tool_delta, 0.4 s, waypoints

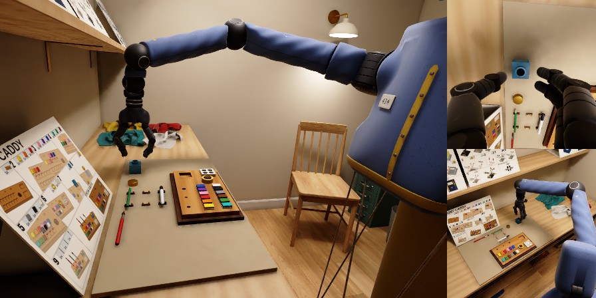R -321 336 968, 0 100 0, 96 0 26, 57, tips 0 -40 177, 15 39 178, -15 39 178. Base. Camera 1237, 2 30 96, 100 -8 0

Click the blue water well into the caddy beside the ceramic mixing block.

R501498550500500496499t500500499i500500500m500500500 B500500500
